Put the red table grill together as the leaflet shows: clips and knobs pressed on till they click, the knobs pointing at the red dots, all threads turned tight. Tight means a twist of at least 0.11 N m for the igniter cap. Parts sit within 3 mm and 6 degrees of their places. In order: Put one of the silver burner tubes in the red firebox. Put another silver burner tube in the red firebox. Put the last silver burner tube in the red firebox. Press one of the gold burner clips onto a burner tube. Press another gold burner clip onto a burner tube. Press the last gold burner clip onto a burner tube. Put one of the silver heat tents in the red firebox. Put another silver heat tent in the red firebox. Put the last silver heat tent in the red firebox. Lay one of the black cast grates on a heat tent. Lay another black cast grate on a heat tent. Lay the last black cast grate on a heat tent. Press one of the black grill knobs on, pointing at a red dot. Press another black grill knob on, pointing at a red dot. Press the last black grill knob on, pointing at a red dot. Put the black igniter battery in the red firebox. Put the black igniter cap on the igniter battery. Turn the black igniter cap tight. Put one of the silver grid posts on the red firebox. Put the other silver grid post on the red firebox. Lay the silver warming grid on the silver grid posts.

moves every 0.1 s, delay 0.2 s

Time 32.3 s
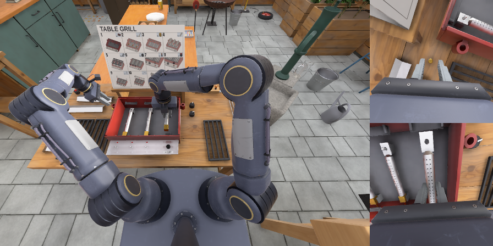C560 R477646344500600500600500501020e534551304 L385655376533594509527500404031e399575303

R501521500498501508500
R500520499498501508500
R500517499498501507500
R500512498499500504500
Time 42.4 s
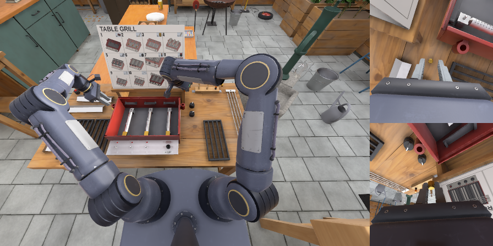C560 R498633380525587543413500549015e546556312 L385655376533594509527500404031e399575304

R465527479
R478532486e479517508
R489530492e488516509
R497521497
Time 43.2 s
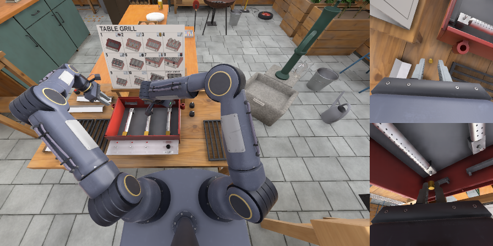C560 R477650368525587543413500549015e528564314 L385655376533594509527500404031e399575304

hold
R502499499
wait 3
R501507499
R500514498
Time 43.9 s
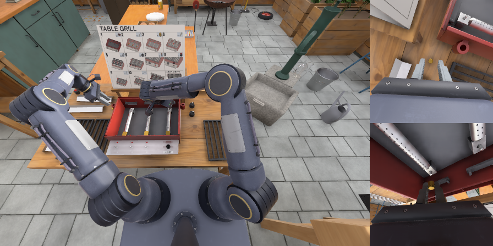C560 R478650368525587543413500549015e528564314 L385655376533594509527500404031e399575303

R501514498
R501509499
R501508499
R501507499
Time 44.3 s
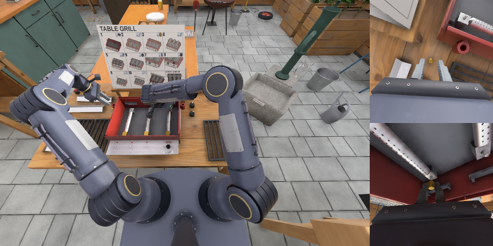C560 R478655368525587543413500549015e527566315 L385655376533594509527500404031e399575303

R501509499
R501507499 L501499499
hold
R501502499
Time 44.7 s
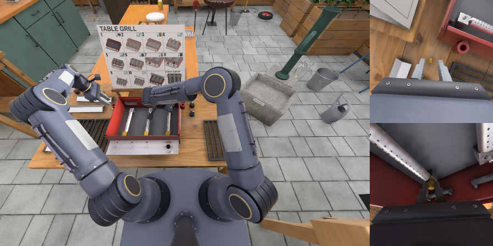C560 R478658368525587543413500549015e526568316 L385655376533594509527500404031e399575304

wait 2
R501505499
R501507499
R501508499
R501508499
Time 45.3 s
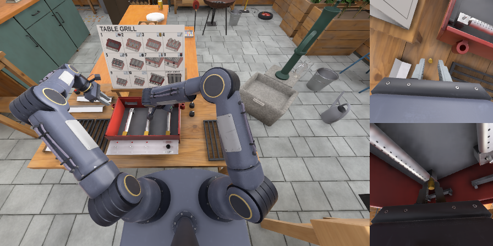C560 R477658368525586544413500549015e525568317 L385655376533594509527500404031e399575304

hold
hold
R501504499
R502500499
R501498499
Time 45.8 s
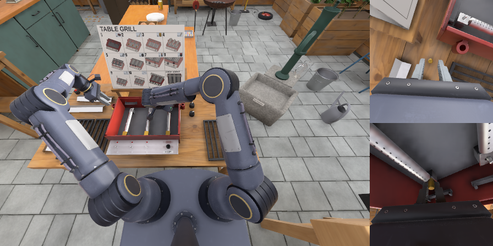C560 R477659368525586544413500549015e525568317 L385655377533594509527500404031e399575304

hold
R501497500
hold
hold
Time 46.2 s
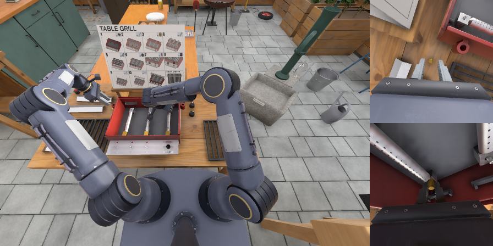C560 R477658368525587543413500549015e526568316 L385655376533594509527500404031e399575303

R501497500501500500510
R501497500501500500509
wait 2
R501498499
R501500498
R501492498
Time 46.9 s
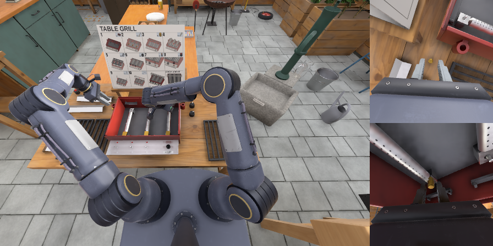C560 R478658368525586544413500549024e526567316 L385655376533594509527500404031e399575303

R501478499
R504463501
R510453504
R521452511500499500500
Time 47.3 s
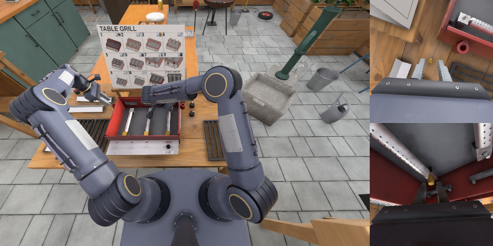C560 R478654368525586544413500549024e527565315 L385655376533594509527500404031e399575303

R533458520500497500500
R544468527500496500500e538490499
R550482530500496500500
R554494533500496500500
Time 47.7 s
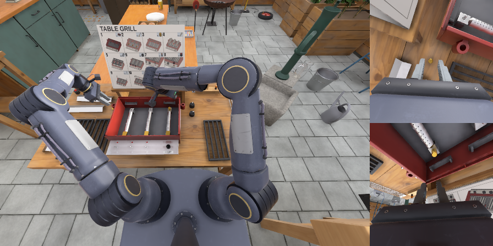C560 R486634373524586544412500547024e537557311 L385655376533594509527500404031e399575304

R554502533500495500500
R553507532500495500500
R555509533500495500500
R554510533501496500500
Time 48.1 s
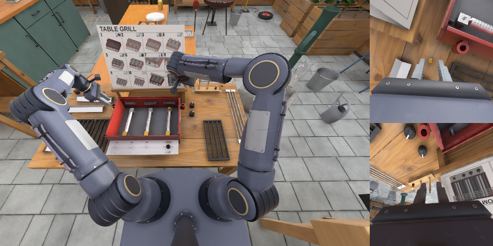C560 R508630387521587545409500541024e553556311 L385655376533594509527500404031e399575303

R554510532501496500500
R554511532500495500500
R552513532500495500500e526523511
R552515532501496500500
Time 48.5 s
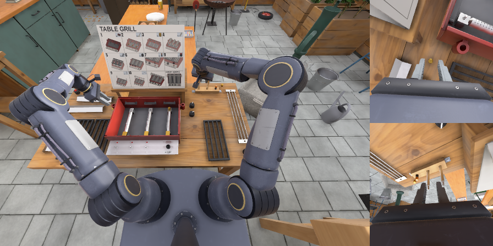C560 R531635402518587547406500535024e565560314 L385655376533594509527500404031e398575303

R551518531501496500500
R547522528501496500500
R540526524500496500500
R531528518
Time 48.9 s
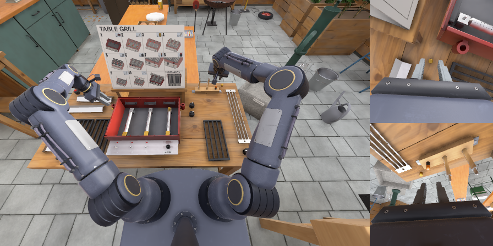C560 R554642417515587548404500528024e575571318 L385655376533594509527500404031e398575303

R518527510
R508520504501500500500
hold
hold
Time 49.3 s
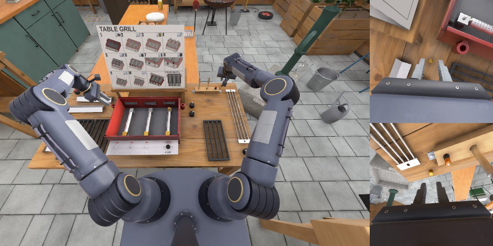C560 R567654425513587548403500525024e579583323 L385655376533594509527500404031e398575303

R499499499
hold
R501504504
R503511513
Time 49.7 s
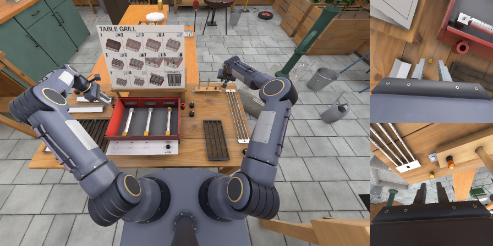C560 R568657425513587548403500525024e579584323 L385655376533594509527500404031e398575303

R504520518
R504528517
R503528511
R501523505
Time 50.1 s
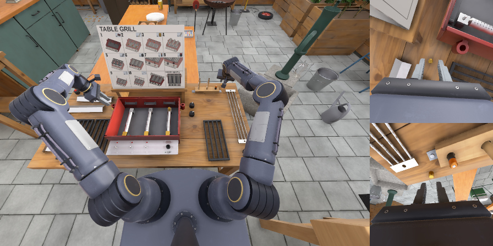C560 R569662431513587548403500525024e576592327 L385655376533594509527500404031e398575303

R501513500
hold
hold
R500499499
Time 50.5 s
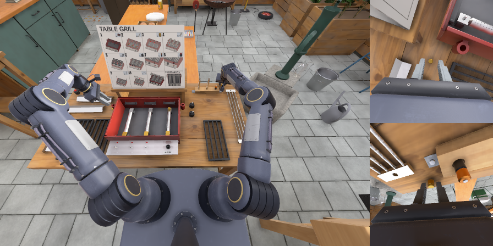C560 R570672434513587548403500525024e573600330 L385655376533594509527500404031e398575303

hold
R500499499500500501476
hold
R501499498500500500500
hold
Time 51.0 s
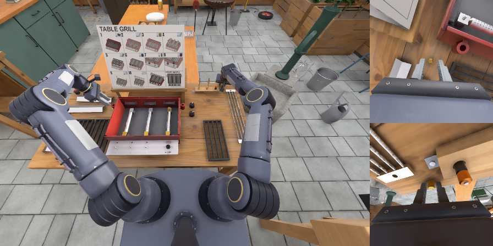C560 R569672434512587548403500525024e574601330 L385655376533594509527500404031e398575303

hold
hold
R500493497 L501505499
R499482494 L501517499
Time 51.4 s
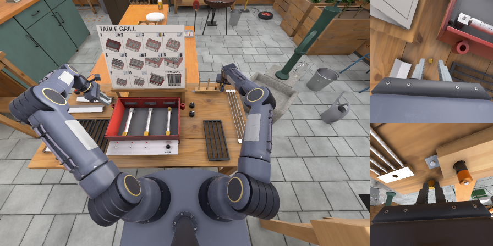C560 R570672434512587548403500525015e574600330 L385655376533594509527500404031e398575303

R495473485 L501527499e500514509
R490469472 L501532499
R487469460e517453476 L501529499
R484469450 L500522499
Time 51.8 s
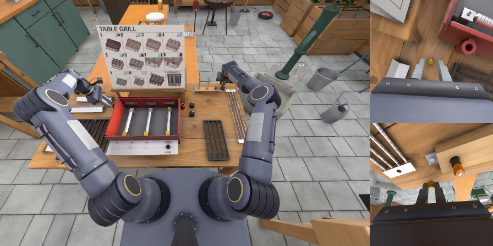C560 R568665431512587549403500525015e576593328 L385662376533594509527500404031e398578305

R482471445 L500513499
R481473445 L500505499
R478475445
R473478448
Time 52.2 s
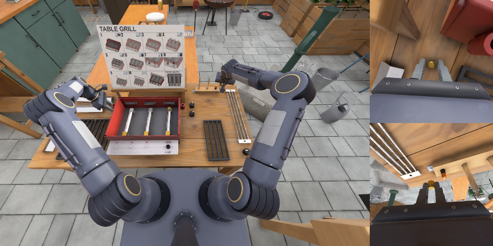C560 R562652411512586549403500525015e581571315 L385672376533594509527500404031e397583307

R466480452
R459482457
R452484462
R445487468e480491499
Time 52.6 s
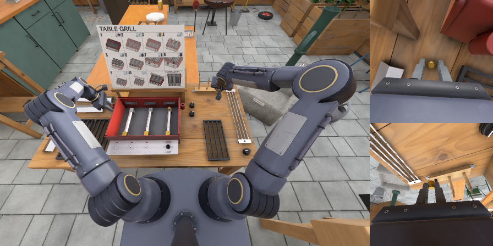C560 R550642389512586549403500525015e579554302 L385672377533594509527500404031e397583307

R442491475e477498508
R441494482
R438495486
R437497490 L501499499
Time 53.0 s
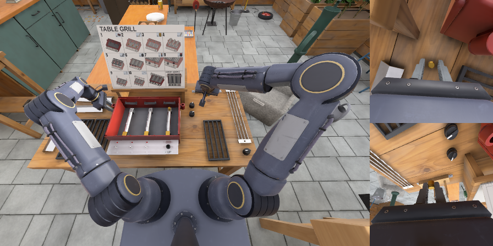C560 R527637376513587548403500525015e571549300 L385672377533594509527500404031e397583307

R437498493
R439499495
R437500494
R440502495
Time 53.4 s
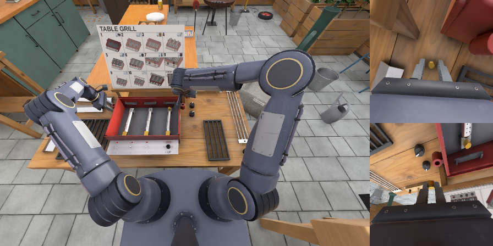C560 R500636371513587548403500525015e555552307 L385672377533594509527500404031e397583307

R440504495e452522511
R439507495e450526508
R444512495e451527504
R450517495
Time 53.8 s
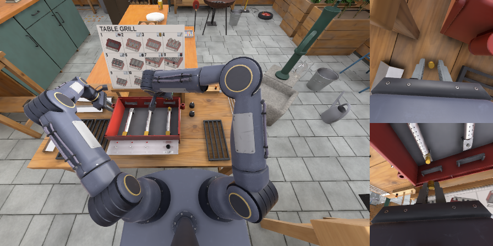C560 R472637369513587548403500525015e533560312 L385672377533594509527500404031e397583307

R463522497
R478524498
R491519499
R498509499
